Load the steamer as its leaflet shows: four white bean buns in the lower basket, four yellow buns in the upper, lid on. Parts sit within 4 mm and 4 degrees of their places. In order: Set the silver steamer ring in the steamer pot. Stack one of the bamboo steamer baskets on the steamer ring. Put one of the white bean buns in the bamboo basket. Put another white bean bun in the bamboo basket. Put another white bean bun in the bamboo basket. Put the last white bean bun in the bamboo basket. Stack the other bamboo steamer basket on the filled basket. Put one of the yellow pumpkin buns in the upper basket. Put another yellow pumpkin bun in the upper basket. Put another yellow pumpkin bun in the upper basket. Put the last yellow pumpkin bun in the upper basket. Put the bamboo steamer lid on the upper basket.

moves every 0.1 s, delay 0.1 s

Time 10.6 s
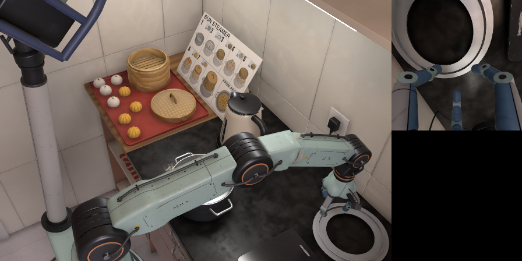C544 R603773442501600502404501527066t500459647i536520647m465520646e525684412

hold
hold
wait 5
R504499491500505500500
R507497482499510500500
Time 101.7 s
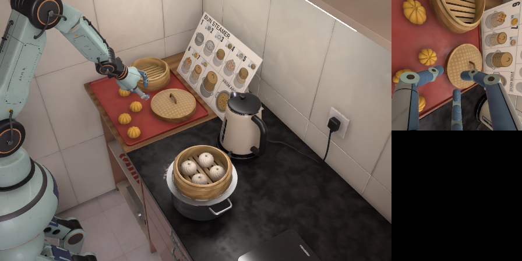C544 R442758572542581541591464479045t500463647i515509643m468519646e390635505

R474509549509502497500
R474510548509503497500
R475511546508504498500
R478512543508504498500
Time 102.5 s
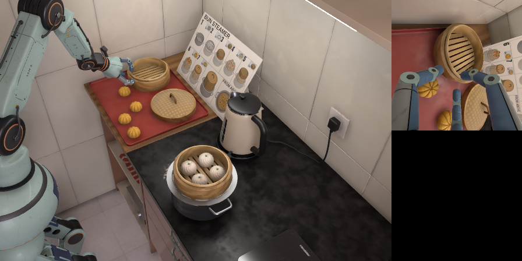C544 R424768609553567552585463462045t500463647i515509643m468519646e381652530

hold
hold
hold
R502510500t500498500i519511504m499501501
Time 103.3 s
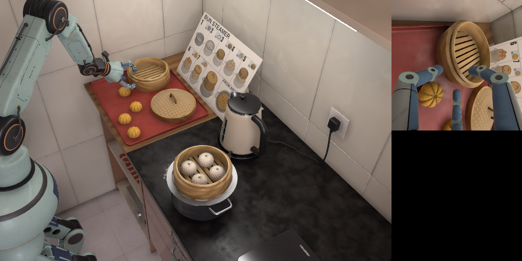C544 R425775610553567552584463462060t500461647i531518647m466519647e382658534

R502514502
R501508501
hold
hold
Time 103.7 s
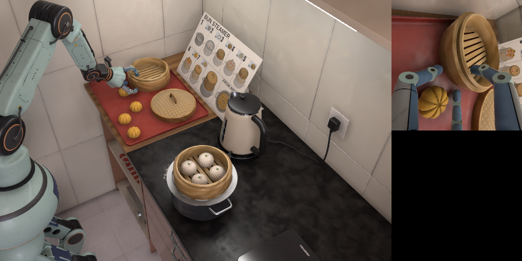C544 R426782610553567552584463462062t500461647i533519647m466520646e384663537

Rt500506500i494497500m505497500
Rt500512500i489494500m510494500
Rt500512500i489493500m510494500
Rt500512500i489493500m510494500
Rt500512500i490494500m510494500
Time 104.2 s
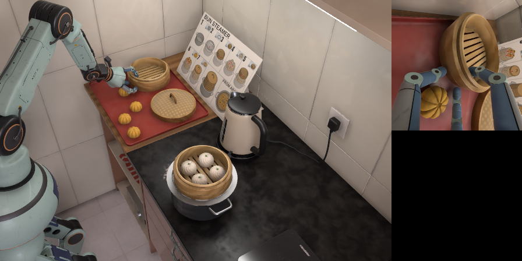C544 R425782610553567552584463462043t500471647i525515647m474515647e384663537

Rt500505500i497499499m506496500
Rt500502499i495497498m503499499
Rt500504497i490494495m507496496
Rt500508496i485492493m511494494
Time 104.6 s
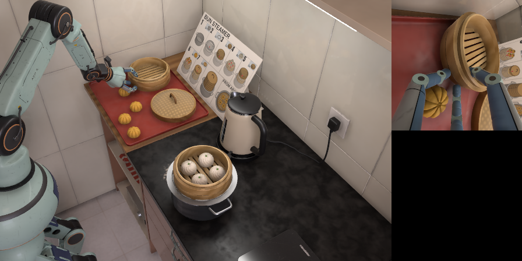C544 R425782610553567552585463462034t500478647i523513648m478513648e384663536

Ri485492493m512493494
Rm510496496
hold
hold
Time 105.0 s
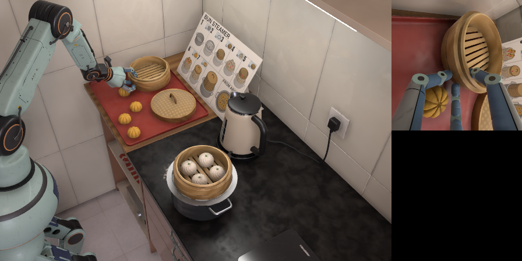C544 R425782610553567552585463462024t500481645i520512647m483507644e384663536

hold
R501485498501501499500
R502470494501503499500
R504464483501506500500
R506465471501509500500
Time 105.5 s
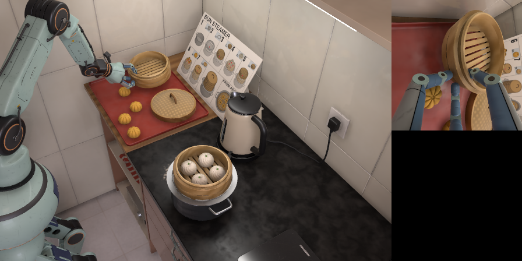C544 R426773608555567551583463459022t500482645i519511646m483506643e383658534

R509470462500511500500
R511474456499513501500
R511480454498514501500
R511482451498515500500
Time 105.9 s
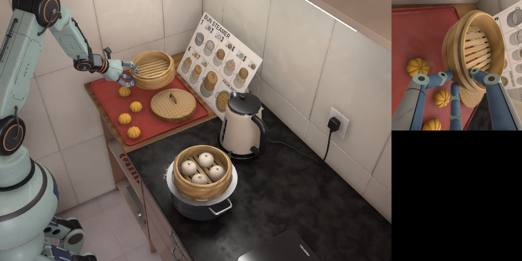C544 R430761591561568540576464446022t500483644i519511646m483506643e381645523

R512485451498516500500
R512486451499517501500
R513486450499517501500
R514486450498517500500
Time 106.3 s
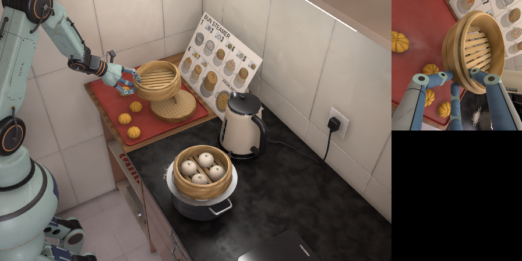C544 R435754569567570524562464430021t500483644i519511646m484506643e380636513

R515487452498517500500
R517486452499518501500
R518486452499517501500
R520486452499518500500
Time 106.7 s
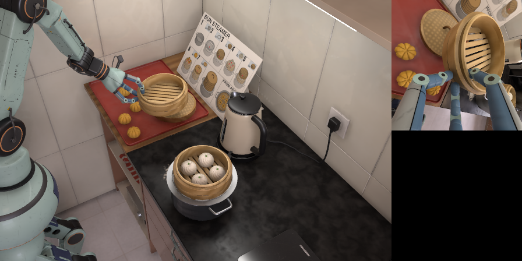C544 R441748547569572506544464418021t500483644i518511646m484505643e380629503

R521486454499518500500t500502499
R523485455499517500500
R525485455499517500500
R526485456499517499500
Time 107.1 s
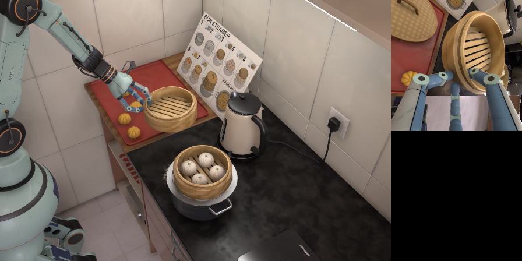C544 R450742526567573487522464409020t500484644i518510646m484505643e381625493

R527485458499517499500
R528485457499516499500m505501499
R530485457500515499500
R531485458500515499500
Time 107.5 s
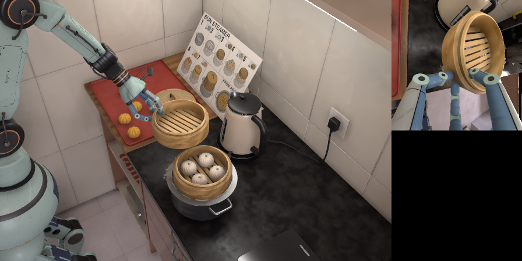C544 R462736506562573472500464407020t500484644i518510646m484505643e382623486

R531486459499514499500
R531488459499514499500
R530493460499513498500
R527498463499511498500
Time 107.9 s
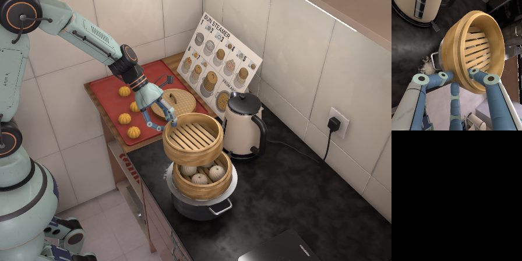C544 R475731488555573459480464409020t500484644i518510646m484505643e386624482

R521507473500508500500
R514515482500506502500
R507512492
hold
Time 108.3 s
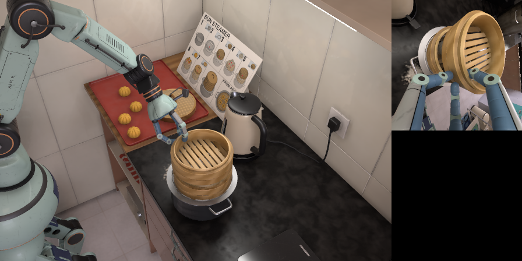C544 R482735477548574454470464412020t500484644i518510646m484505643e394627481

hold
hold
hold
R501504505500500500500
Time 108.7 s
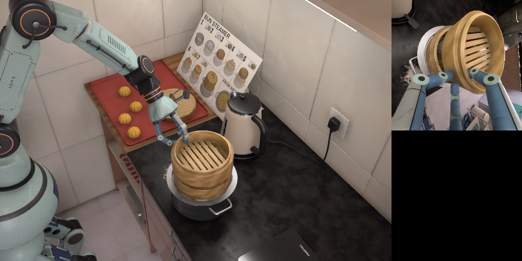C544 R483735477548574454470464412020t500484644i518510646m484505643e395628481

R500509510501499501500
R500512509501498501500
R500511504
R499511501
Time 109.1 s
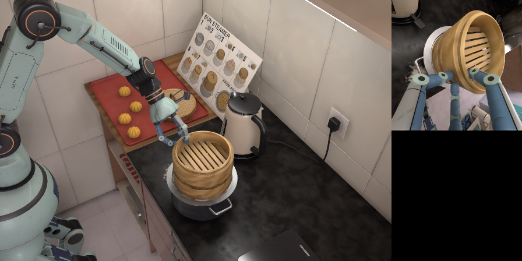C544 R483739480548576455472465411020t500484644i518510646m484505643e397629483

R500509501
R500507501
R500506500
hold
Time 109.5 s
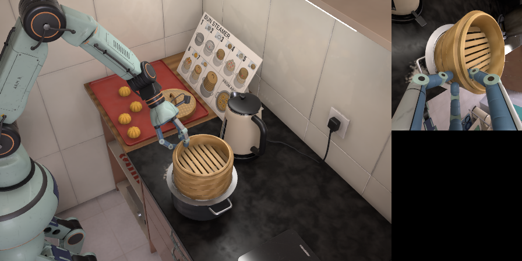C544 R483743480548576456472465411020t500484644i518510646m484505643e399631484

R500501500
R500501500
hold
hold
R500500500i489495495
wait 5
Rm504500499
hold
R500500500500500500500t500501500i492496496m503500499
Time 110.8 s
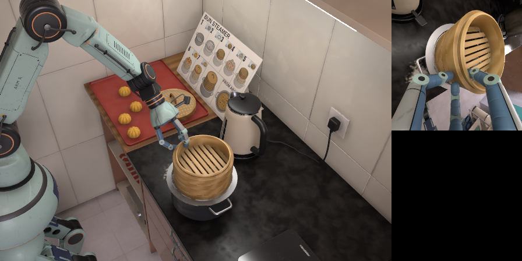C544 R483744480548575455472465411020t500484644i519510646m484505643e400631484

Rt500501500i498499499m501500500
Rt500499500i501501500m499501500
Rt500496500i503502500m497502500
Rt500493501i505503500m494503501
Rt500483502i513508500m486510503
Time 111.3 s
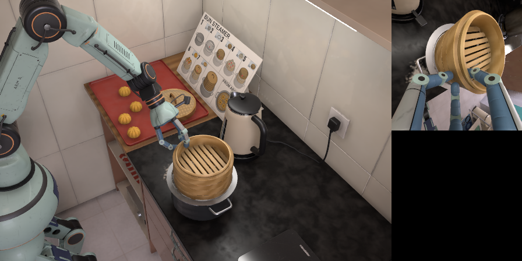C544 R483744480548576456472465410022t500483644i520511647m484505643e399631484

Rt500485502i511506500m487510503
Rt500489502i507504500m490509502
Rt500495501
hold
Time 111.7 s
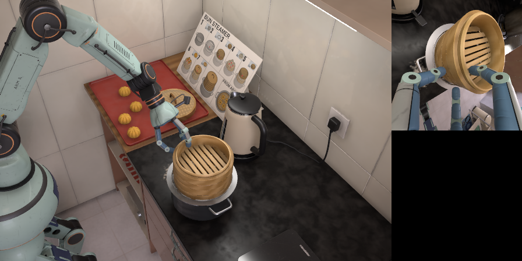C544 R483744480548575455472465411052t500467646i531518647m471515646e399631484

hold
Rt500499500
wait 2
R497488504500499499500t500495500i504502500m496503501
R492477510500498497500
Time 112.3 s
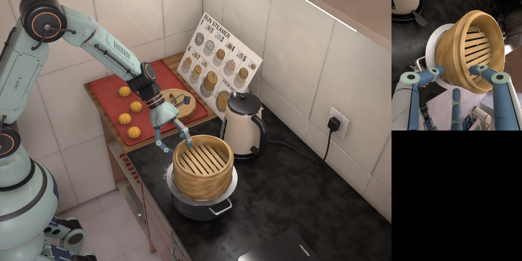C544 R483743480548575455472465411056t500464646i531518647m469517646e400631484

R485478522500495498500i503502500
R479487533500492499500t500499500m498501500
R476498540500490500500
R475506542499488501500
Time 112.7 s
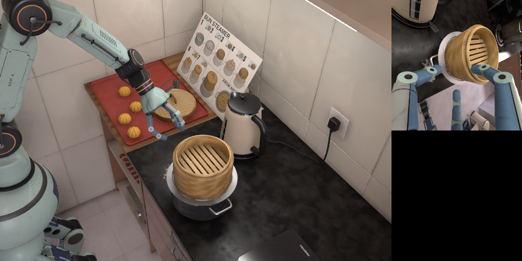C544 R476735492555574460480466408064t500459646i535520647m465520647e391626484

R475511543499487501500
R475513543499486500500
R475513543500486500500
R474513543500485500500
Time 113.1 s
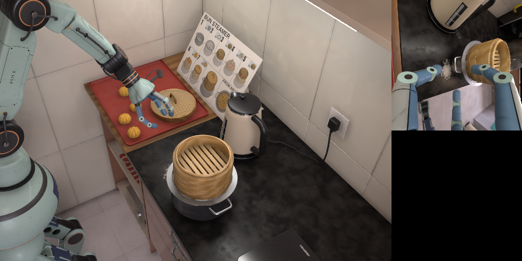C544 R465740511561573471499464407065t500460646i535520647m465520647e387626489

R475513543500484499500
R475513542500484499500
R475513543500484500500
R475512542501484499500
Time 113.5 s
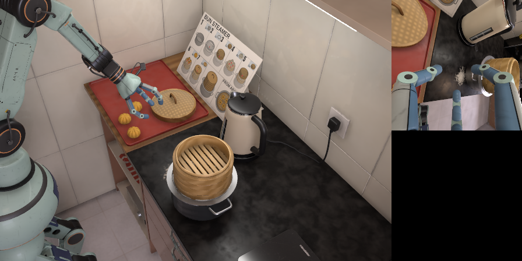C544 R455746530568572485520463409065t500460646i535520647m465520647e385628497

R475513541501484499500
R475513542500483499500
R476512542500484499500
R476512541501484499500
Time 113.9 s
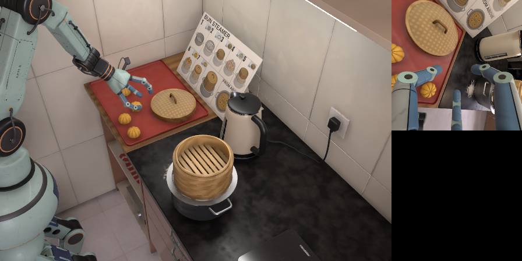C544 R444751550571571502541462417065t500460646i535520647m465520647e383632505

R476512542502484499500
R476512541501484499500
R476512541501484499500
R476513543502484499500
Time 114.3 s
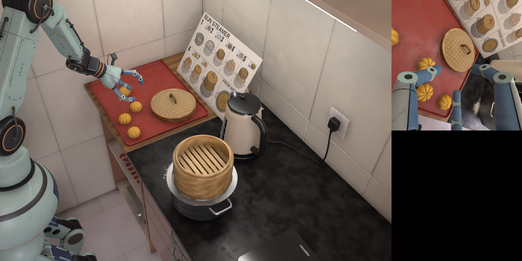C544 R433756569569569520559462429065t500460646i535520647m465520647e380636514

R476513543502485498500
R476513542502486498500
R478513539502487499500
R481515536503489499500
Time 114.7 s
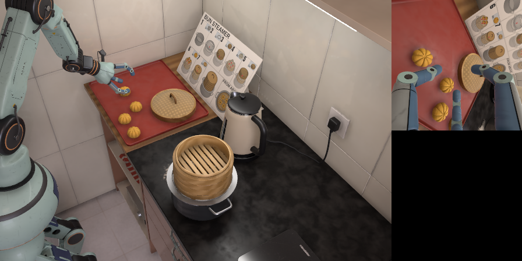C544 R423762588565567536572461442065t500460646i535520647m465520647e377643523

R486517529502492500500
R491517522501494500500
R496511512501496500500
hold
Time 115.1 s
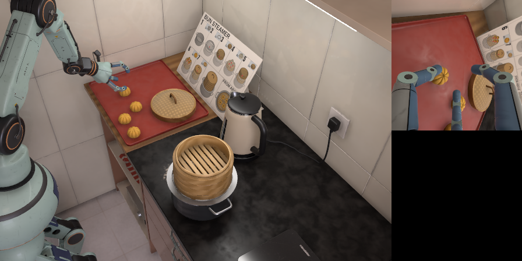C544 R417769600561566544577462449065t500460646i535520647m465520647e375650531

hold
hold
hold
R502509502
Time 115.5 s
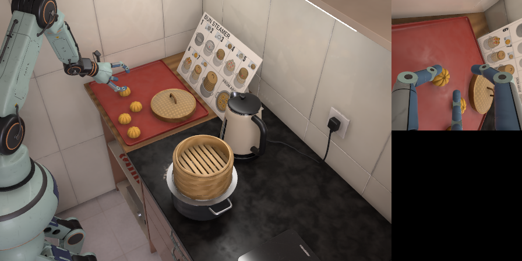C544 R417769600561566545578462450065t500460646i535520647m465520647e376651531

R505518503
R505521503
R504520503
R503517502
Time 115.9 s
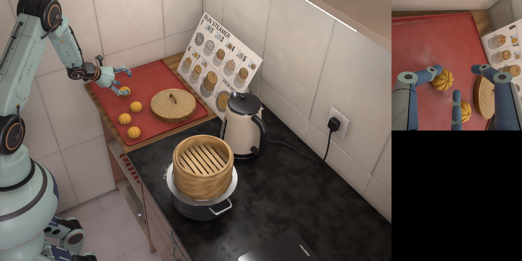C544 R419777601561566545578462450065t500460646i535520647m465520647e377656534

R503513501
R502507500
hold
hold
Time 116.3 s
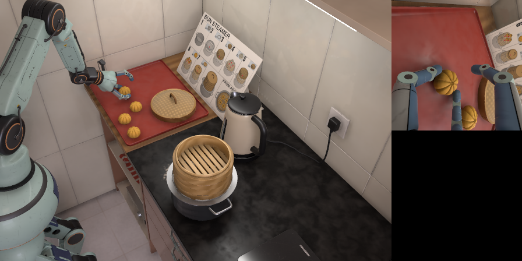C544 R420781602561566545578462450065t500460646i535520647m465520647e379661537

hold
Rt500505500i495497500m505498500
hold
Rt500505500m505497500
Rt500505500i495497500m505497500
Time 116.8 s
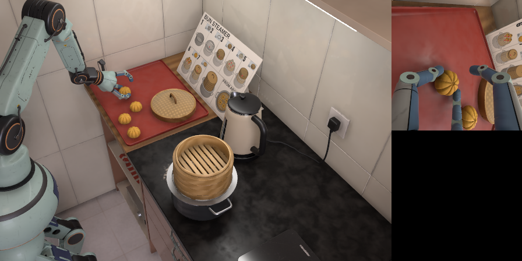C544 R420781602561566545578462450057t500463647i531518647m468519647e379661537

Rt500502499i497498499m503498499
Rt500505499i494496498m507495498
Rt500508498i491495497m511492496
Rt500509498i492495497
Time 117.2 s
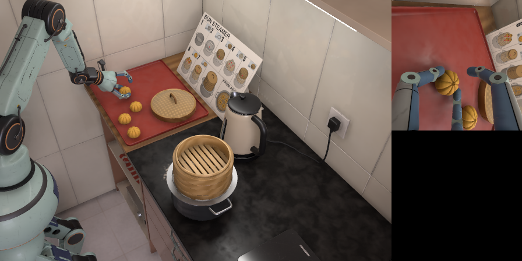C544 R420781602561566545578462450050t500465646i526515646m471518647e379661537

Rt500510497i492496497m511491496
Rt500511498i495497499m509490497
hold
Rt500509498m508489497
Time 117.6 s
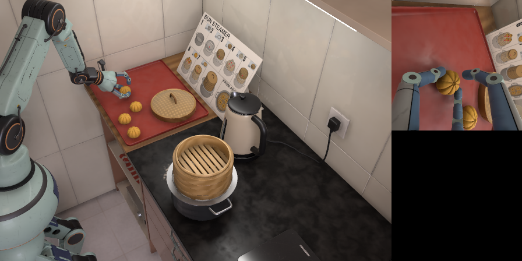C544 R420781602561566545578462450040t500468646i517510643m474518646e379661537

Ri500501500m507490497
R500492499t500504499i504503502m503492499
R501478497501501499500t500503499i506504502m500493499
R505467490502502499500t500502499i507504502m500495499
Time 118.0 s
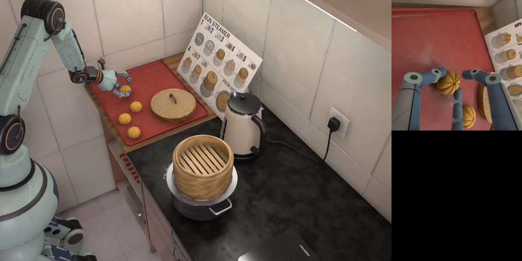C544 R420779601561565545578462450040t500468646i518511644m474517646e378660537

R510464479501504500500t500501499m500497499
R515466468500506501500m502498500
R517472461499507501500t500505498i498498499m506496498
R519477456498508500500t500509498i493496498m510493497
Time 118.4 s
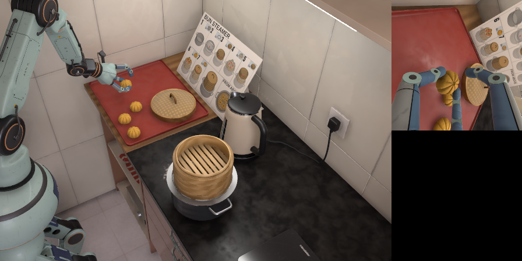C544 R425764591564565542574463444046t500467646i524514645m471516647e378647527

R519480455498508500500m511493497
R520482454498509501500t500509498i494497498m510492497
R521484454498510501500t500508498i497498499m508491497
R521485453498510500500t500505499i502501501m504492498
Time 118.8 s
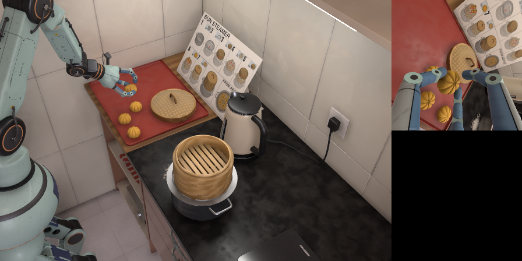C544 R433755571567566533568463436037t500470646i517510643m475517646e380636514

R521485453498510500500t500503499i504502502m501493499
R521485454498510501500t500502499i506503502m500494499
R522486455499510501500i505503502m500496500
R524485454499511500500t500502500m501498500
